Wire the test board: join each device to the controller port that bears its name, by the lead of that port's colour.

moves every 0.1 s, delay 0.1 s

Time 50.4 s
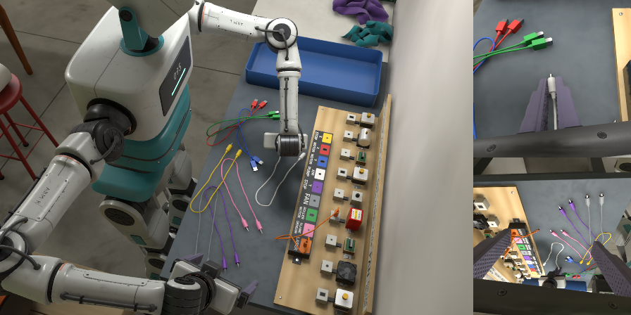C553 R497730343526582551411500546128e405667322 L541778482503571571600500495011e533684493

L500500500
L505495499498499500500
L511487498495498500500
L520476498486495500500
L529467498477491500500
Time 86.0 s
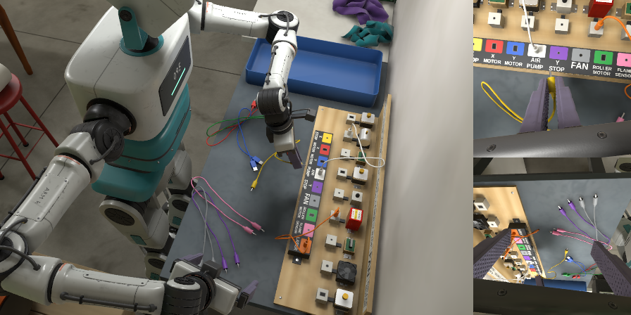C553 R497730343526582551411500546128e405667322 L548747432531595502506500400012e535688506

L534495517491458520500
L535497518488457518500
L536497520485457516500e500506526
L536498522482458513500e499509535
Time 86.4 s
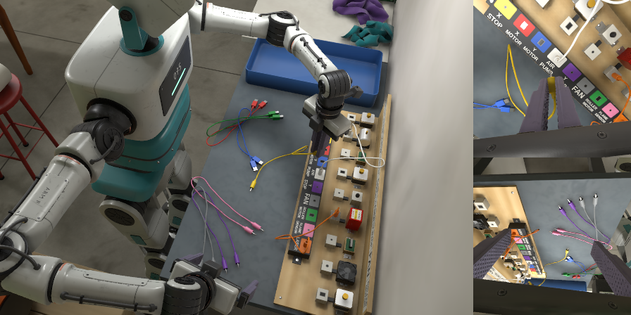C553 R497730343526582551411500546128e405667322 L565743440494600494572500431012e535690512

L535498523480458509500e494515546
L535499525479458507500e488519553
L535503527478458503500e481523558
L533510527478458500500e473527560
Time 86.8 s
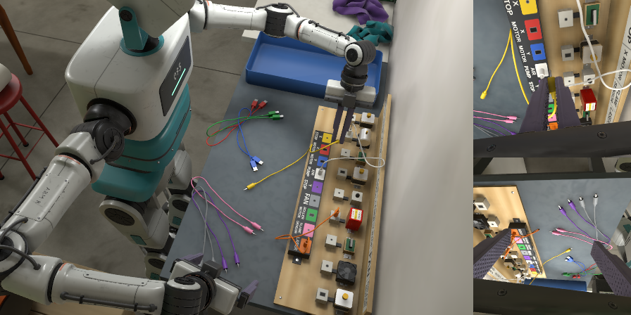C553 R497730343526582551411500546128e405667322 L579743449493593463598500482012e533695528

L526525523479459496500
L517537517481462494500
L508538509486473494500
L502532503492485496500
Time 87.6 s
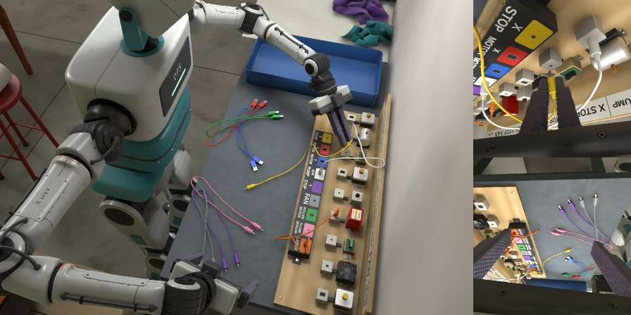C553 R497730343526582551411500546128e405667322 L590763461540570441583500556012e513714556

hold
hold
hold
hold
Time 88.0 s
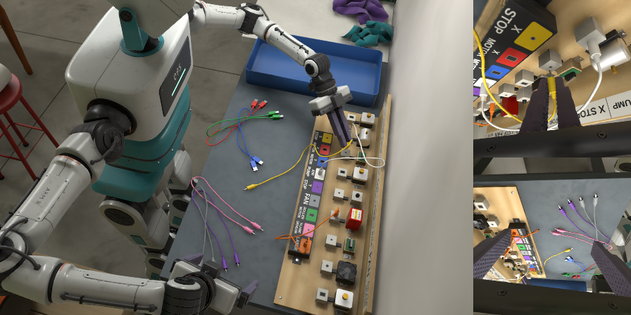C553 R497730343526582551411500546128e405667322 L590764461539570441583500556012e513714556

hold
hold
hold
hold
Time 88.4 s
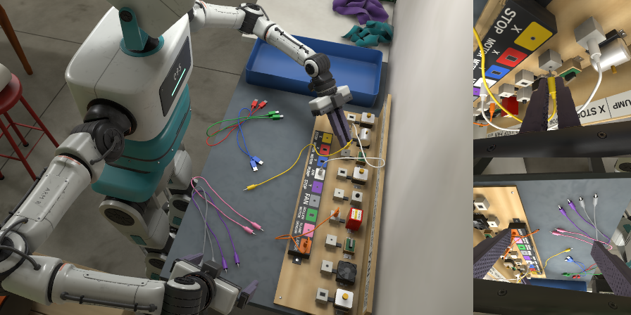C553 R497730343526582551411500546128e405667322 L590764461539570441583500556012e513714556

hold
L500502499495500496500
L500503499489500492500
L500504500487500491500
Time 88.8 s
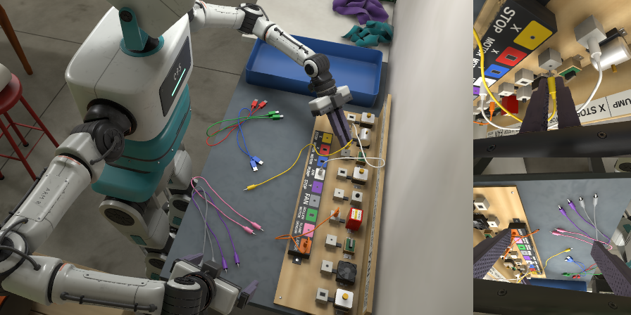C553 R497730343526582551411500546128e405667322 L590764460541568439583500556012e512715556

L501503500488500492500
L501502501493500495500
hold
hold
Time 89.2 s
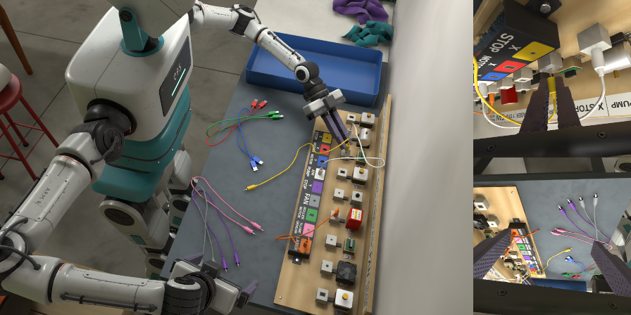C553 R497730343526582551411500546128e405667322 L591765460547552429583500555012e505718560

hold
hold
hold
hold
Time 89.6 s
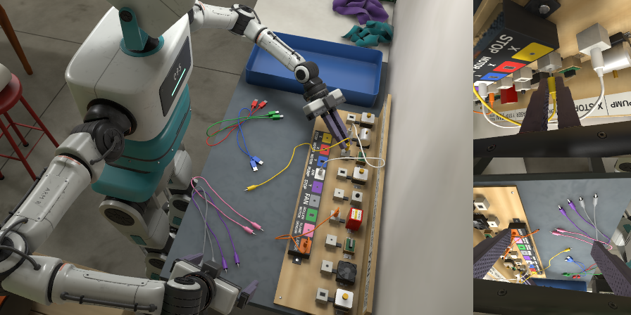C553 R497730343526582551411500546128e405667322 L591765460548552429583500556012e505718560

hold
hold
hold
hold
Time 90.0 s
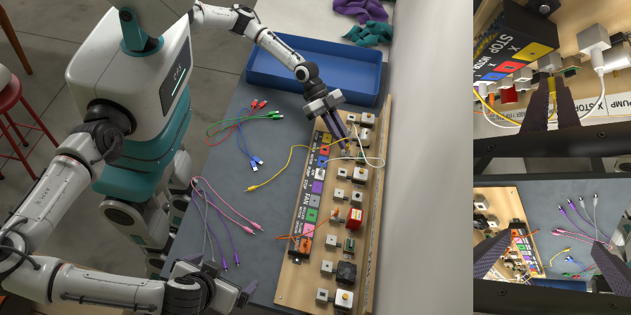C553 R497730343526582551411500546128e405667322 L591765460548552429583500555012e505718560

hold
hold
L500500500499499500500
hold
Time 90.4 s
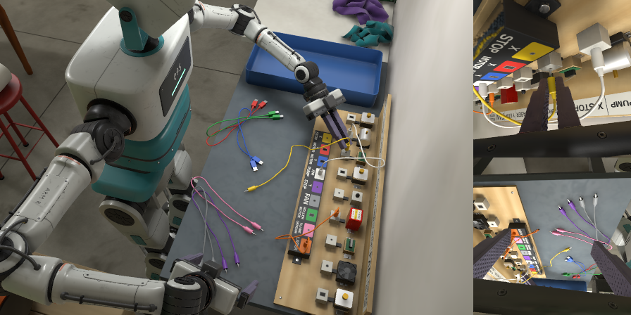C553 R497730343526582551411500546128e405667322 L591765460548552429583500555012e505718560

L500503500
L500506500
L500508501
L499509501
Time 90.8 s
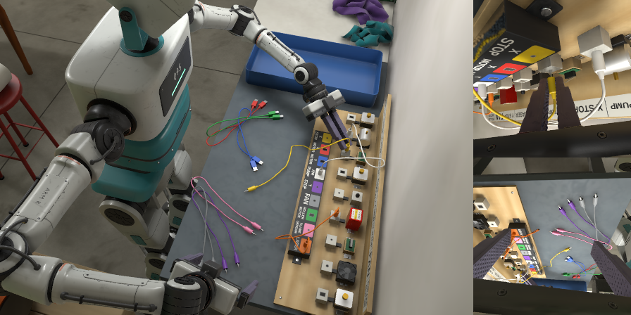C553 R497730343526582551411500546128e405667322 L591766460548551429583500556012e505719560

L499509501501500501500
hold
hold
L499507501
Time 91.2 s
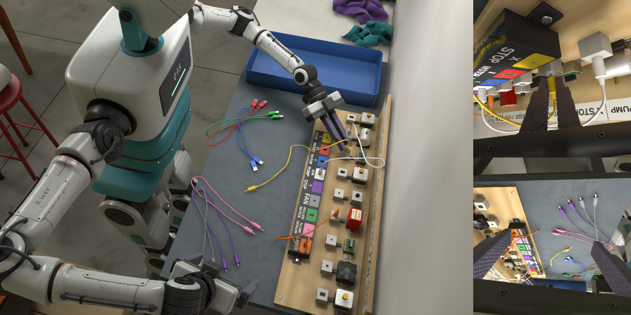C553 R497730343526582551411500546128e405667322 L591768461548551429583500556012e505720560

L498511501502500501500
L498516502502500502500
L497520503503500503500
L497523504
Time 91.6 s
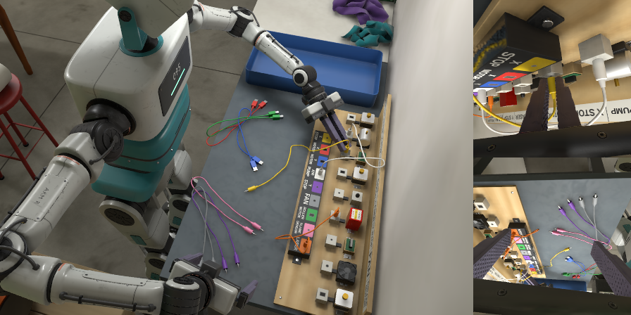C553 R496730343526582551411500546128e405667322 L591769460549550429583500556012e505720560

L496522505
L496523505504501504500
hold
hold
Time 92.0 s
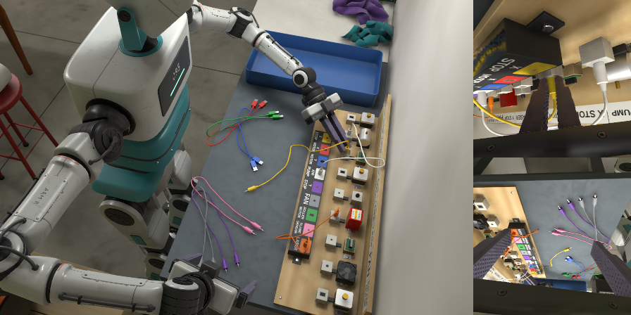C553 R496730343527582551411500546128e405667322 L591769460549549428583500556012e504721559

L496522505
L498512503504500503500
L499503501502500502500
L499501500
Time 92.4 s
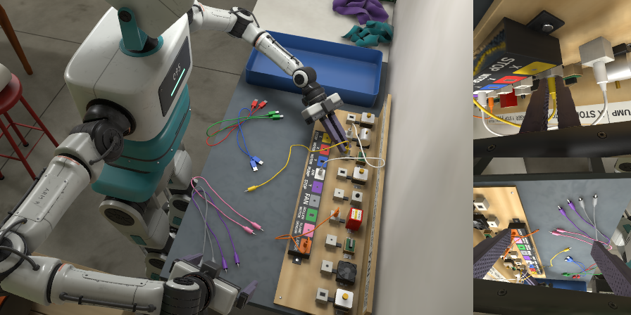C553 R496730343526582551411500546128e405668322 L591769460549550428583499556011e504721559

L499500500
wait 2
L499500500500500501510
L499500500500500501509
hold
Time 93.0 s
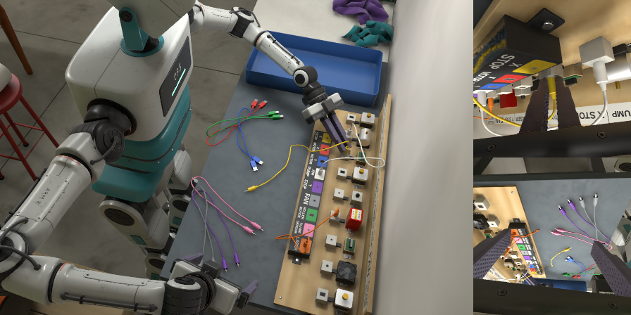C553 R497730343526582551411500546128e405667322 L591769460548551429583500556012e505720559

hold
hold
hold
L499497503
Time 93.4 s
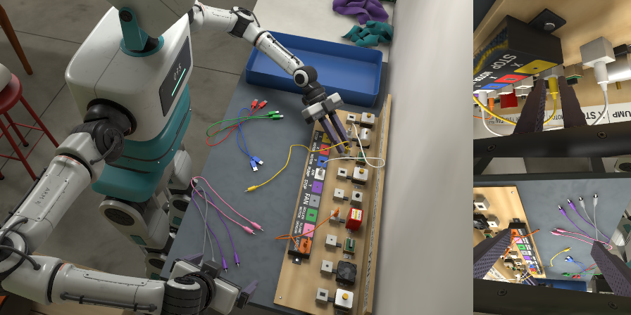C553 R497730343526582551411500546128e405667322 L590769460548551429583501556021e505720559

L496490508
L493477510502499501500
L492460510505495504500
L488453504510491508507e509477507
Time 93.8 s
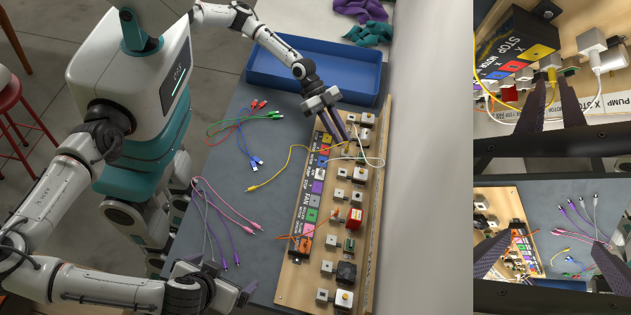C553 R497730344526582551411500546128e405667322 L588762464548554431582501558021e504717563

L480458494515486513500e525476491
L473467487518481517500e540473474
L462482481519478522500e549475454
L453495477519476526500e549483434
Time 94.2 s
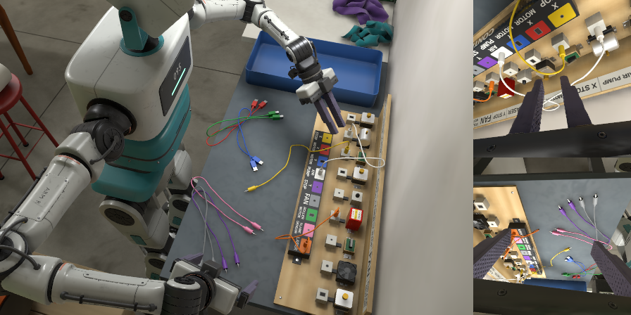C553 R497730344526582551411500546128e405667322 L578745461548577458565501576027e514706560

L449500476519475530500
L447500475517474534500e533482420
L445501474514473536500e523470434
L446501474510473537500e514466450
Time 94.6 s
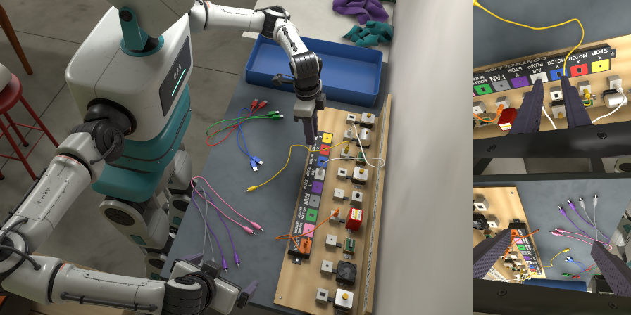C553 R497730343526582551411500546128e405667322 L556744450514599494530501595028e531699529

L446504474504472538500e505488466
L447511474500472537500e498516480
L451526476496474536500e492538495
L457538478494476532500e487547507
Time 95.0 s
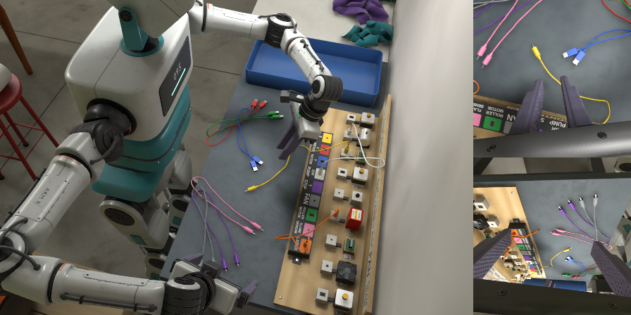C553 R497730343526582551411500546128e405667322 L530750437454589492482500598028e533699512

L463544481493480525500e483547512
L469542484493485518500
L478531489496492509500
L487519493
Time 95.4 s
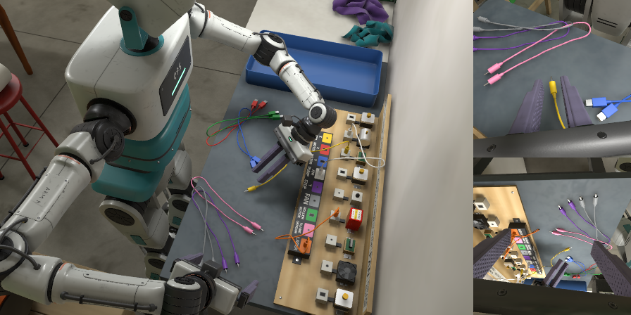C553 R497730344526582551411500546128e405667322 L517766431435571473461499592028e528714516

L494509496
hold
hold
hold
hold
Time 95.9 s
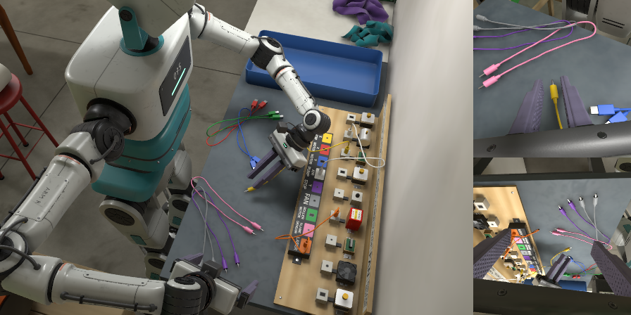C553 R497730343526582551411500546128e405667322 L514770430435571473461499592028e526717516

hold
L501500501
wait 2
L500501500
L499508499499499501500
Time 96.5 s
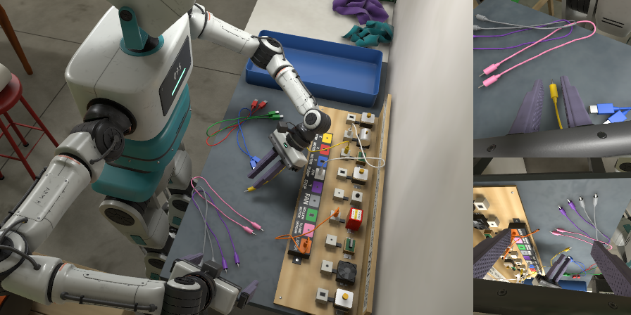C553 R497730343526582551411500546128e405667322 L515770430435571473461499592028e526717516

L498516498499498501500
L498518499
L499516500500499500490
L500511500
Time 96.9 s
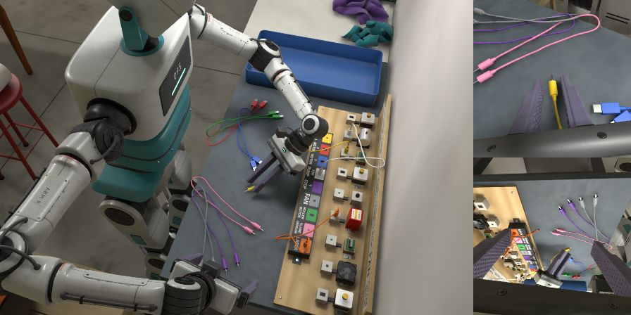C553 R497730343526582551411500546128e405667322 L514776430435570471459500591028e524720516

L501506500500500499472
hold
hold
hold
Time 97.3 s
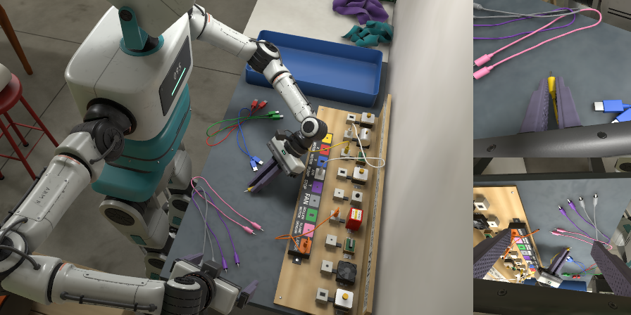C553 R497730344526582551411500546128e405667322 L514778429436571471459500591012e524721516

L500500500
L504494503
L510485507501500497500
L519469513504500491500
L526456519507500486500
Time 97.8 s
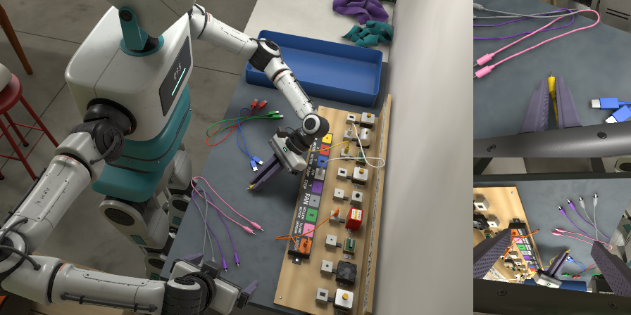C553 R497730343526582551411500546128e405667322 L516775431437572471459500591011e525719517

L531448522510501480500
L535447525512501475500
L542455530514500470500
L549466535516500467500
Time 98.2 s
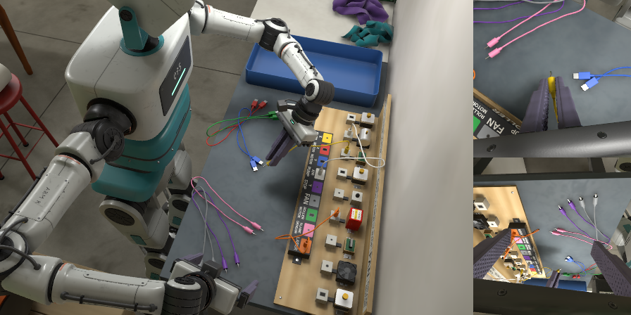C553 R497730343526582551411500546128e405667322 L530753440462591483459500591011e532702523

L555480539517501464500
L558490541518501462500
L560496543518500462500
L559501542517500464500
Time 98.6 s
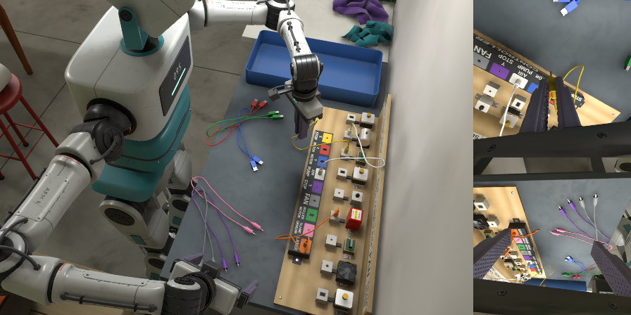C553 R497730343526582551411500546128e405667322 L554743457516598507459500591011e534687527

L549519536514500469500e498504507
L536537526511500475500e498515502
L519542514507501484500e498521496
L505538504503501492500
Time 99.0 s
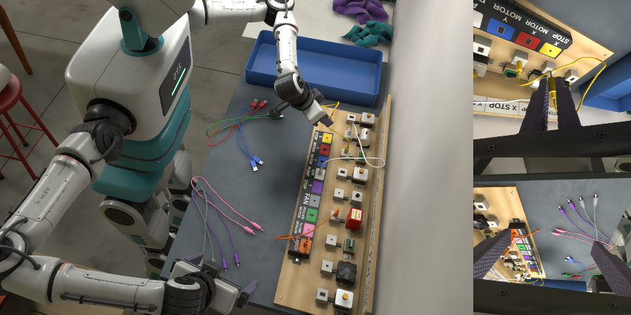C553 R497730344526582551411500546128e405667322 L576750473559576527459500591011e533689529

L499526500
L499514499
L499506500
hold
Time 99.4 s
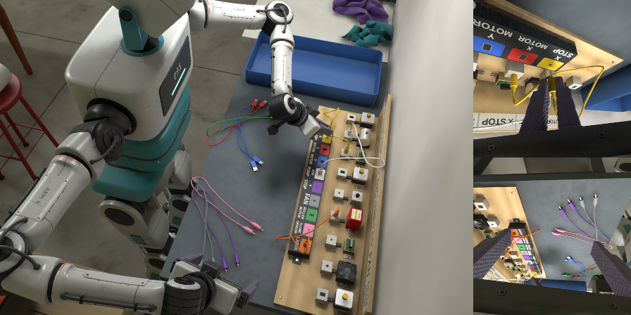C553 R497730343526582551411500546128e405667322 L577762474565571528460501591011e533695528

hold
hold
L501504503501500500500
L502508506
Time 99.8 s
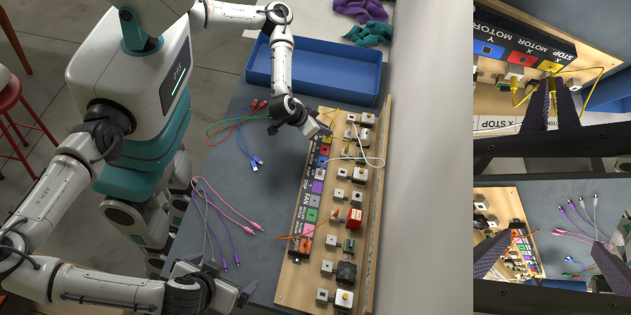C553 R497730343526582551411500546128e405667322 L577763474564571528460500591011e533695528

L505506505
L508502502
L513500501
L517500502
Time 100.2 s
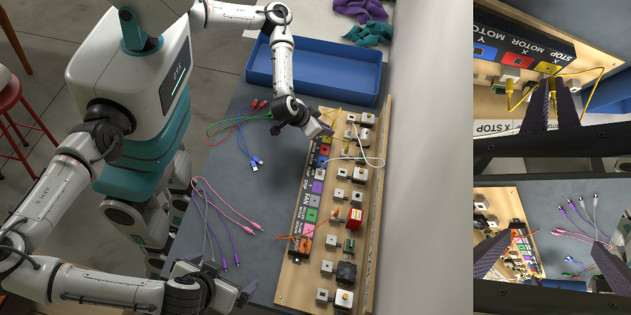C553 R497730343526582551411500546128e405667322 L580765476564571529460500591012e532696529

L514500502
L508500501
L501499499
L494499497e501498498
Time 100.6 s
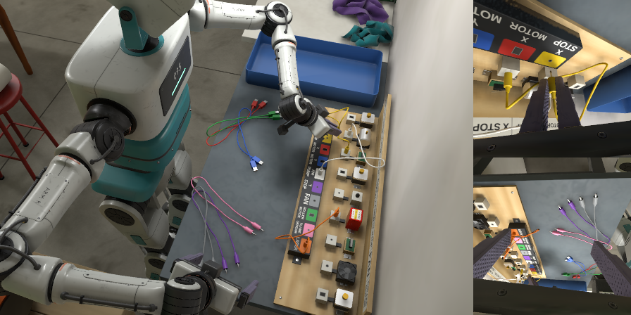C553 R497730344526582551411500546128e405667322 L585765477564571529460500591011e532696529

L487500496e501499497
L483500495e501501495
L485500496
L491500497
